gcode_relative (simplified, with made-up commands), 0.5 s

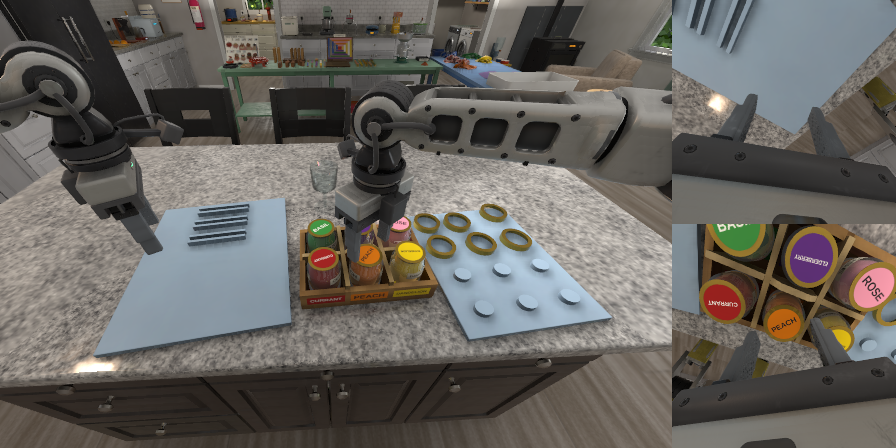R 427 4 116, 0 0 -100, 76 -65 0, 62. L 363 342 154, 0 0 -100, -76 -65 0, 62. Base. Head 9 42. Camera 123 13 426, 74 12 -67, 16 -99 0

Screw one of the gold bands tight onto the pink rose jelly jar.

T1 G91 G1 X0.1 Y-0.2 Z0.7
M100 (base) 0.3 0.0 1.8
